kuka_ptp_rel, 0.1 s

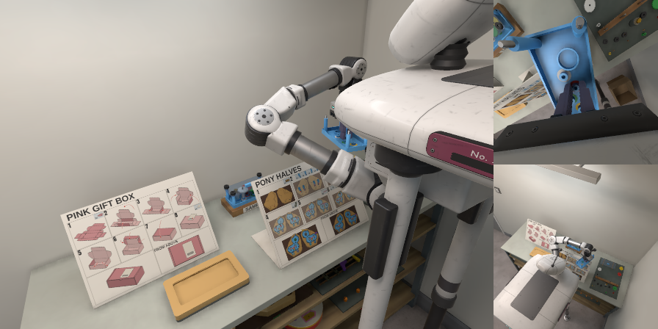R joints -46 112 57 124 53 103 -72, 524 -130 346, 1 1 -100, -28 -96 -1, 14. Torso joints 661. Base. Camera -141 544 730, 81 -35 -46, -44 -89 -9

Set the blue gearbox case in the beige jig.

PTP_REL {A1 -5.13, A2 -0.91, A3 -1.62, A4 1.15, A5 -0.75, A6 1.02, A7 -0.78}
GRIP(0.1)
